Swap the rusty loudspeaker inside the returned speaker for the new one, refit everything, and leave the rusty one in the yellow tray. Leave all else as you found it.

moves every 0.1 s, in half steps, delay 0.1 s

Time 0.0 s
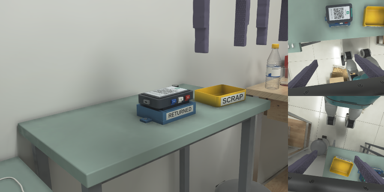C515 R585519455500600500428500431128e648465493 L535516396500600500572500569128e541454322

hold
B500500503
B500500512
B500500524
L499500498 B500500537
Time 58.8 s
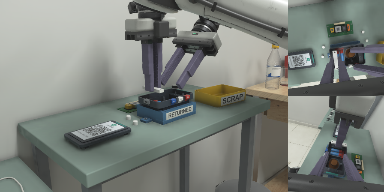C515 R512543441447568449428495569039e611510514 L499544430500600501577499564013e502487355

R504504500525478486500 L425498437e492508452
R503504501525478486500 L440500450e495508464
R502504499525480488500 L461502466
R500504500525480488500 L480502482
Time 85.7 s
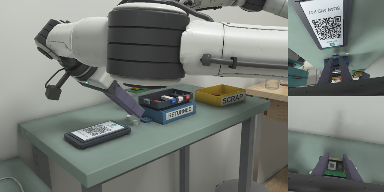C515 R494545455462582543576501565047e577484474 L491556423554571546436500576021e497507331

R552502450
R534502466
R517502483
R506500493
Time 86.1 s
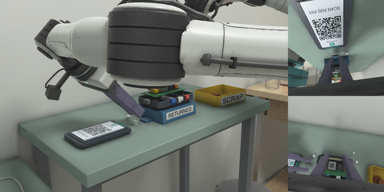C515 R504545446462582543576501565047e578482473 L491556423554571546436500576021e497507331

hold
hold
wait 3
R500512500
R500522500500502500500
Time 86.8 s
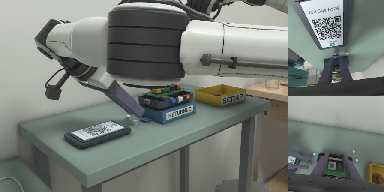C515 R504545445463582543576500565047e577482473 L491556423554571546436500576021e497507331

R500524500
R500520500
R500512500
R500504500
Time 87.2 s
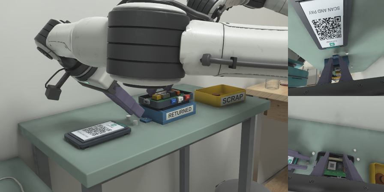C515 R504549445463582544577500564047e577484473 L491556423554571546436500576021e497507330

hold
hold
hold
R500502500500500500510
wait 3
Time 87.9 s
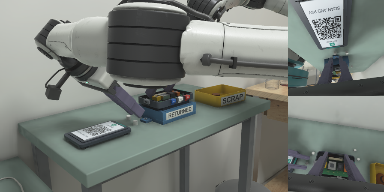C515 R504550445463582544577500564057e577484473 L491556423554571546436500576021e497507331

hold
hold
R501476502
R503454503500498500500
R505456509501486502500
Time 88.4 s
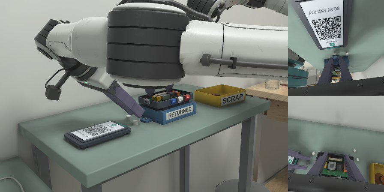C515 R505545446463582544576500565057e578482474 L491556423554571546436500576021e497507331

R507472512500474504500
R508484514500466504500
R507492512501462504465
R507498512501462504500
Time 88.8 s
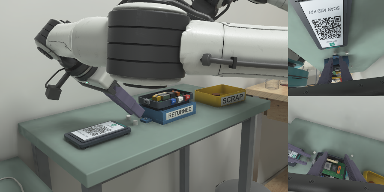C515 R506541448451580534559502581057e585480485 L491556423554571546436500576021e497507331

R508500514500464504500
R510500515500464504500
R512500515500462504500
R511500513500462504500
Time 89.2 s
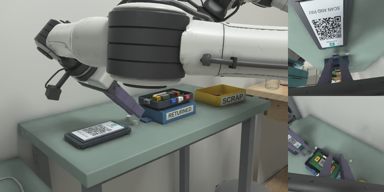C515 R508541451441578518534504594022e596484497 L491556423554571546436500576021e497507330

R512500515501464504500e553518548
R512498515501464504500e553518544
R513498512500462504500e555524543
R513500512500462504500
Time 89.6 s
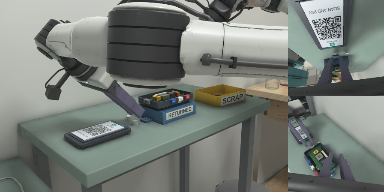C515 R511540454435576501506504600022e607489507 L491556423554571546436500576021e497507330

R514500514500462504500
R514500514501462504500
R514500514501464504500
R516500513500464504500
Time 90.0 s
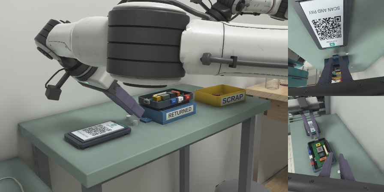C515 R514540457435574483478503598022e618495514 L491556423554571546436500576021e497507330

R516500513500462504500
R516500513501462504500
R515502511502462506500
R514504510500462506500
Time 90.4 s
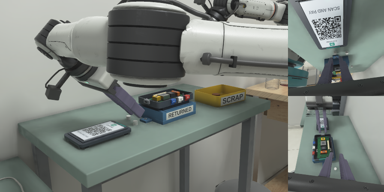C515 R518540460440572466452501588022e624502517 L491556423554571546436500576021e497507330

R512512510500464504500
R510542509501474502500
R510570509503488501500
R507572506
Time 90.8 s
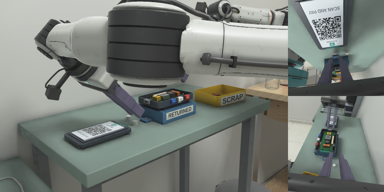C515 R520549462446571455436500577022e627510519 L491556423554571546436500576021e497507330

R503554501500498500500
R500528500
hold
hold
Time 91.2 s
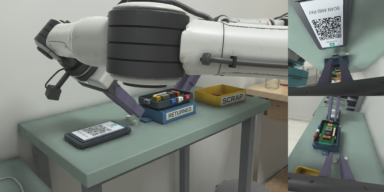C515 R520556462446571454435500576022e627514519 L491556423554571546436500576021e497507330

hold
hold
R500510500 L500510500
R500520500e500502500 L500520500
R500522500e504498500 L500522500
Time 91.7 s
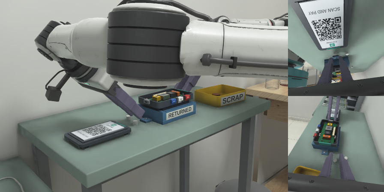C515 R520558462446571454435500576022e627514519 L491558423554571546436500576021e497507331

R500518500e503502501 L499518498
R500510500
L500502500
hold
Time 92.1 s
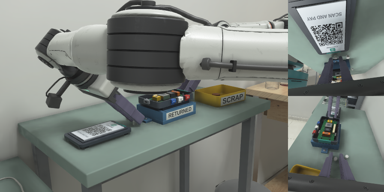C515 R520561462446571454435500576022e627514519 L491561423554571546436500576021e497509330

R500500500500500500478 L500500500500500500479
L500500500
hold
hold
hold
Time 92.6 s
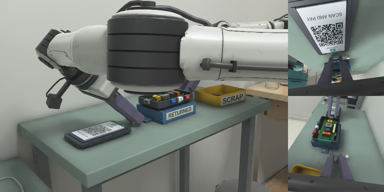C515 R520561462446571454435500576011e627514519 L491561423554571546436500576015e497509330

hold
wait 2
R500478500 L500480500
R499452498 L501456502
R499430487 L505430502
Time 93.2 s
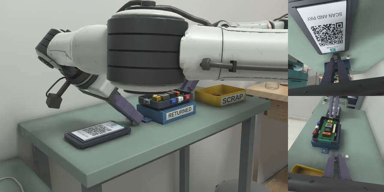C515 R520557462446571454436500576011e627512519 L490558423554571546435500576011e497507330

R499426468 L515420505
R500448438 L542442516
R500480416 L568474526
R499498425 L561496524
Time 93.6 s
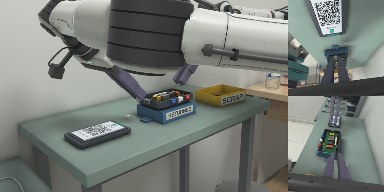C515 R520545453446571455436500576011e622506517 L497545425554571545436500576011e498502329

R500500449 L540504515
R499500475 L517504506
R501500491 L505502502
hold
